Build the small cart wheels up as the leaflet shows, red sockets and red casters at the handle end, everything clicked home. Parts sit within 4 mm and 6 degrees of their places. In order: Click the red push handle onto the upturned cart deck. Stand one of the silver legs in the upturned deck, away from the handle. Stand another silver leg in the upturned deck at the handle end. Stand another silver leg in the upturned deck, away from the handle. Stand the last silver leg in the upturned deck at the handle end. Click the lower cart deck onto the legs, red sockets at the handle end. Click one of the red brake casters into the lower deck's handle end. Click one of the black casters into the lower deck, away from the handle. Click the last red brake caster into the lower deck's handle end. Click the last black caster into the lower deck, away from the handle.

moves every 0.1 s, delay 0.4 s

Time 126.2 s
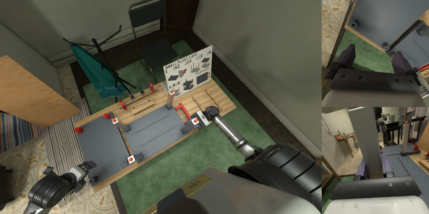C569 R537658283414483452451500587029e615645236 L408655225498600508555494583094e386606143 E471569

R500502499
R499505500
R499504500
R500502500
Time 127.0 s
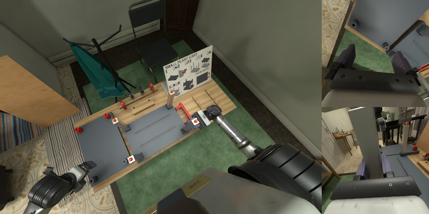C569 R537655282413487452452498588029e617644235 L408655225498600508555494583094e386606143 E471569

R500504500499499501500
R500506500
R500506501
R500506500
R500506500
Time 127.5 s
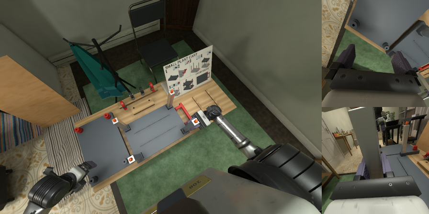C569 R537655282414486452451499587029e617644235 L409655225498600508555494583094e385606143 E471569

R500506500
R500506500
R500506500
R500506500
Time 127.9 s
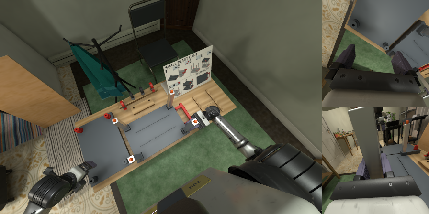C569 R537658282414485451451499587029e616645236 L409655225498600508555494583094e386606143 E471569

R500506500
R500506500
R500506500
R501506500
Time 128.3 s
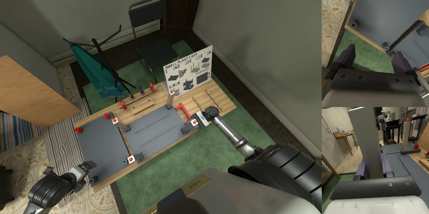C569 R537661282414485452451499587029e615645236 L408655225498600508555494583094e386606143 E471569

R501506501
R500506501
R500506501
R501506500
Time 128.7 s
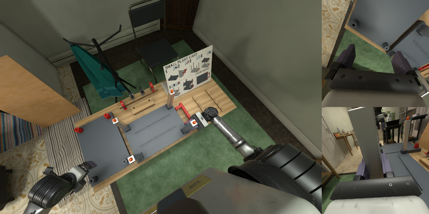C569 R537663282414485452451499587029e614646236 L408655225498600508555494583094e386606143 E471569

R501506500
R501506500
R500506501
R500506501
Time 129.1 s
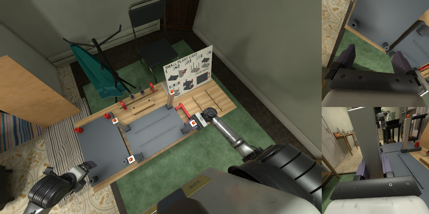C569 R537666282414485452451499587029e613647236 L408655225498600508555494583094e386606143 E471569

R501504500
hold
hold
hold
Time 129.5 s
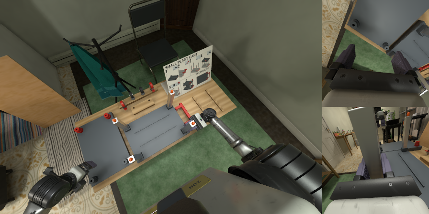C569 R537669282414485452451499587029e612647237 L408655225498600508555494583094e386606143 E471569

R500502501
R500505501
R500508501
R500509500
R500510499
hold
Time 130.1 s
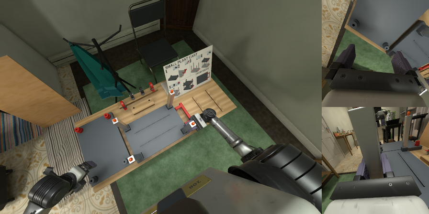C569 R537669282414484452451499587029e612647237 L409655225498600508555494583094e386606143 E471569

R500511499
hold
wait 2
R499500499501500500500
R500500499502500499522
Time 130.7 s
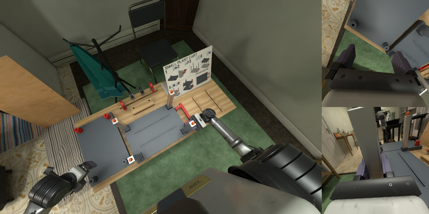C569 R537669282414484452451500587029e612647237 L409655225498600508555494583094e385606143 E471569

hold
R500499500
hold
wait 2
R502499500
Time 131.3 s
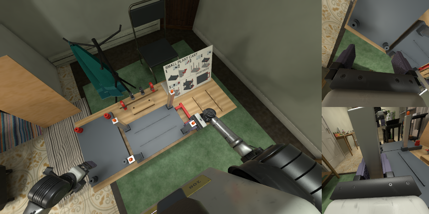C569 R537669282414484452451500587029e612647237 L408654225498600508555494583094e385605143 E471569

R509496505
R518493510
R526490515
R530487517
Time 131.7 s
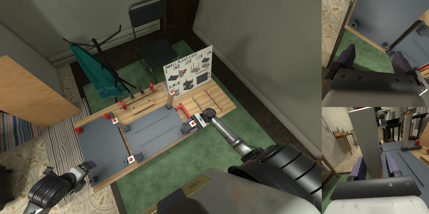C569 R537669282414485451451499587051e613647237 L408655225498600508555494583094e386606143 E471569

R531478517
R528468516
R521458512
R514452508
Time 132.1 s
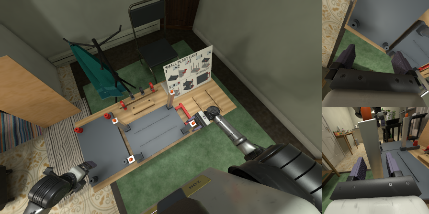C569 R545665287414486451451499587051e618643240 L408655225498600508555494583094e386606143 E471569

R508449505
R505448503
R503447502
R501447500
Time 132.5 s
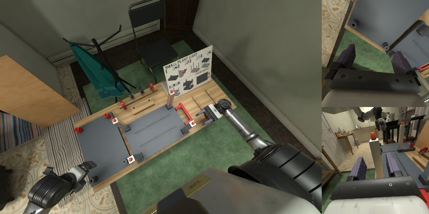C569 R556650293414486451451499587051e627636242 L409655225498600508555494583094e385606143 E471569

R498452499
R496458498
R495470497e506492504
R495482497
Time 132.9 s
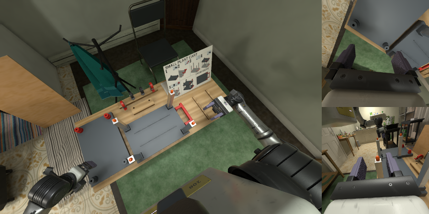C569 R558628294414486451451499587051e633630243 L408655225498600508555494583094e385605143 E471569

R497492498
hold
hold
hold
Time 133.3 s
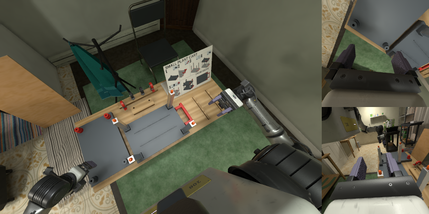C569 R557612293414486451451499587051e636627245 L408655225498600508555494583094e386606143 E471569

B500500503
B500500513
R499500500 B500500528
B500500543
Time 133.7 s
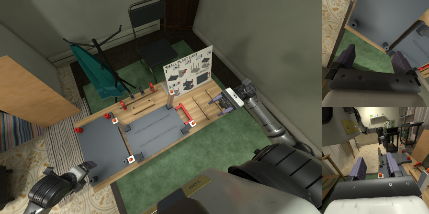C569 R556611293414486451451499587051e636627245 L409655225498600508555494583094e386606143 E471569

B500500555
B500500564
B500499571
B500499574
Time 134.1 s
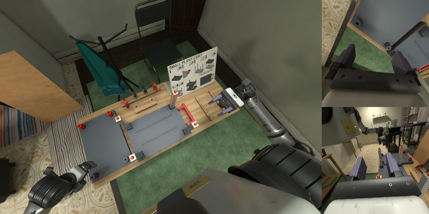C569 R556611293414486451451499587051e636627245 L409655225498600508555494583094e386606143 E471569

B500500574
B500500570
B500500565
B500500555
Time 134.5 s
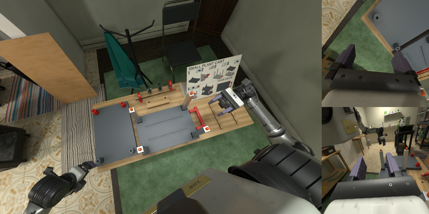C569 R556611293414486451451499587051e636627245 L408655225498600508555494583094e386606143 E471569

B500500543
B500500529
B500500514
hold
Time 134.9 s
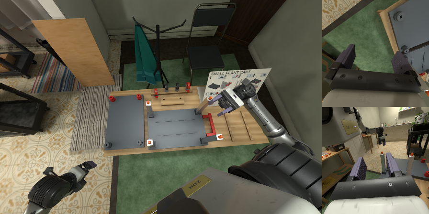C569 R556611293414486451451499587051e636627245 L408655225498600508555494583094e386606143 E471569

hold
hold
hold
R492492511500502496512 L502507512501503502470
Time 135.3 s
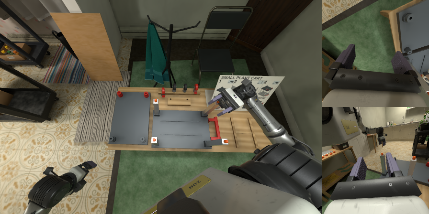C569 R556611293414486451451499587051e636627245 L408655225498600508555494583094e386606143 E471569

R483483522500505493500 L505515525503507504500
R476478533500507490500 L508521538504510505500
R471478537500507488500 L508524541504511506500
R466481538500508487500e503472555 L508526542505512506500
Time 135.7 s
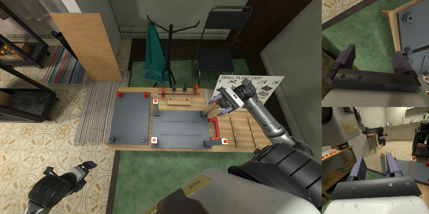C569 R555610294413487452452500588051e636626247 L409656226497600509557495582094e386608145 E471569

R464483539500509487500e501467555 L508527542505512506500
R463487538500509488500e496467554 L507528540505512506500
R463491537500508488500e491469551 L505528537505511506500
R463495535499508488500e482480546 L502529533504511506500
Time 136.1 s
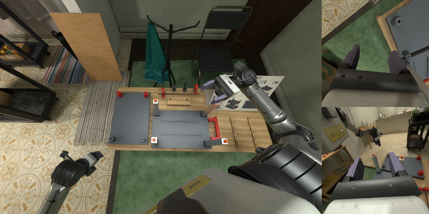C569 R543601309408502461461507592063e637618267 L412666243491598516569495572065e392625158 E471569

R464497534500508489500e473496540 L501530529504510505500
R462501533500508489500e467503537 L499528522504509504500
R459505534500508488500e463501538 L498525514503507504500
R457509534500508487500e460500537 L497517508502504503500
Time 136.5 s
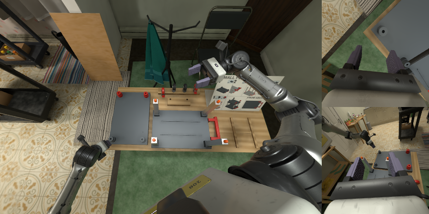C569 R527597324406519471474514596063e633607288 L414678259486596524581498558064e398635170 E471569

R457513534500509487500 L499510504501502501500
R458519531500509487500 L498504501501501500500
R458525529500508487500
R460530526500508487500
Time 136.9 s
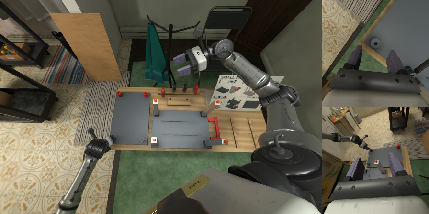C569 R510599339408535481487517598063e618607304 L414689267483594529587500549064e401638174 E471569

R462535523500509487500
R466540519500509487500
R469544515500508487500
R473548512500508487500 L500500500
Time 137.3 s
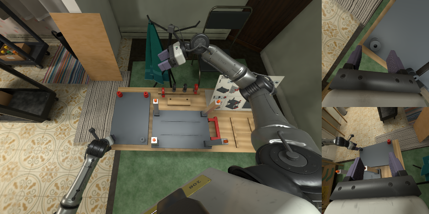C569 R493608351415551492502519598063e599609315 L414690267484594530587500549064e401638174 E471569

R477551508500508487500
R481553505500508487500
R485554502500508487500
R488554499500508487500
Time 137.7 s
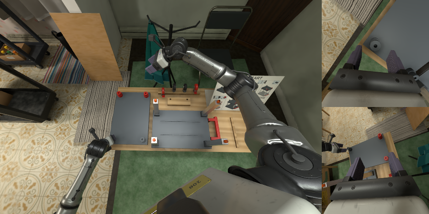C569 R480626358425566501517517597063e584611319 L414690267484594530587500549064e401638174 E471569

R491555497500508487500
R494555496500508487500
R496555494500508487500
R498554493500508488500
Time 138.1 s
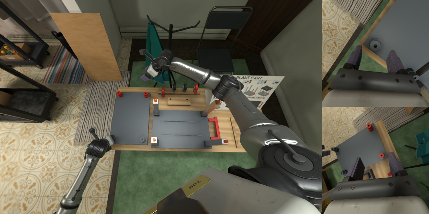C569 R473649360440579509531513594063e573616318 L414690267484594530587500549064e401638174 E471569

R499552493500508488500
R500545495500507489500
R499534498500505492500
R499522500500503495500
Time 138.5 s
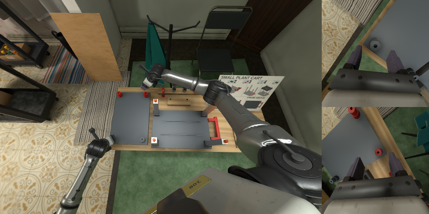C569 R471673357457589514543507590063e563622315 L414690267484594530587500549064e401638174 E471569

R499512500500502497500
hold
R500501500
hold
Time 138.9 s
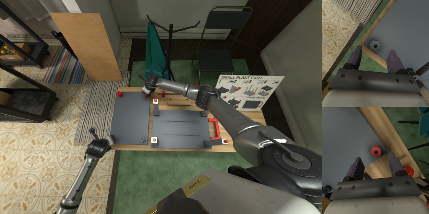C569 R470688356469594517551501586063e555626311 L414690267484594530587500549064e401638174 E471569

hold
R500501500 L500501500
R498506502 L499506502
R496512503 L498512504
R494516503 L497516506500500501500
R494519504 L497519507
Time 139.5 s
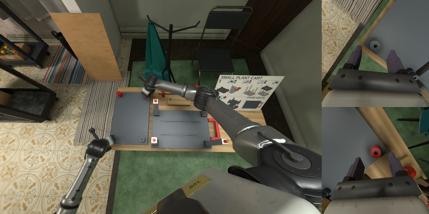C569 R470690356471594517552500586063e554626311 L414690267484594530587500549064e401638174 E471569

R494519504 L498519506
R495516504 L497516505
R496511502 L497512504
R497507501501499500460 L499508503500500500460
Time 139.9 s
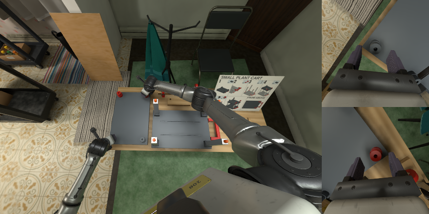C569 R468695357471594517552500586063e548627309 L413695269483594530587500549064e403640177 E471569

R499504501501500500460 L500504501500500500460
R499502501500500500460 L500502500500500500460
L499501500
L500500500500500500460
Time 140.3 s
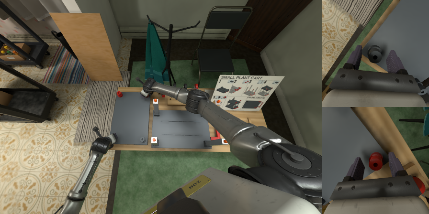C569 R466701359471594517551500586063e542627307 L412701271483594530587500549064e404641179 E471569

R500500500500500500460 L500500500500500500460
R500500500500500500460 L500500500500500500460
R500500500500500500464 L500500500500500500466
hold
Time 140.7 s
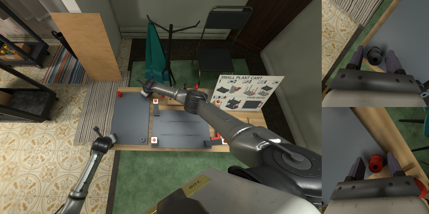C569 R466702359471594518551500586049e541627307 L411702271483594530587500549048e404641179 E471569

hold
R500493500 L500492500e501499498
R500484500 L500483501e498497498
R501473501500501500500 L498473503500501500500e492494499
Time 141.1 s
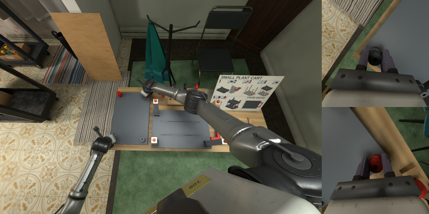C569 R466702359471594518551500586032e541627307 L412702271483594530587500549032e404641179 E471569

R501464502500502500500 L495466506501502500500
R502458504500503500500 L492459511501504500500
R503455506500504500500 L489455516500505500500
R503453508500505500500 L487454520500506500500
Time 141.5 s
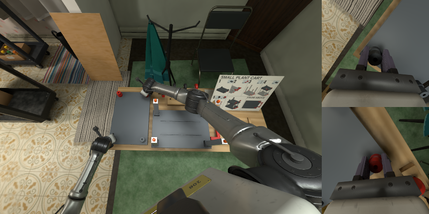C569 R466699359471594517551500586032e545626309 L412698271483594529587501549032e403640179 E471569

R503452509501505500500 L487454521501506500500
R503453509500505500500 L488453521501506500500e488487519
R504454509500505500500 L489453521501506500500
R505454510500505500500 L491454523501505500500
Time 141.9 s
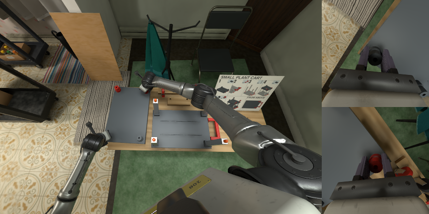C569 R468681360472594519557500582032e552621315 L408681276485594530590501543032e396634183 E471569

R505454510500505500500 L491453523501506500500
R506454509500505500500 L491454522501506500500
R507454508501505500500 L493454521501506500500
R509453506501505500500 L495453520501506500500e495485526
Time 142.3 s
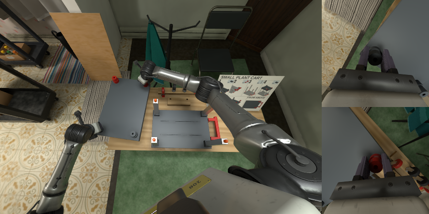C569 R470661364474594521563500577032e556614320 L403661285488594532593500536032e391628193 E471569

R512453505500505500500 L498453519501505500500
R516454502500505500500 L502454516501505499500e492477523
R519455497500505500500 L506455512501506499500e487469519
R526459489500505500500 L513459504501506500500e486468513
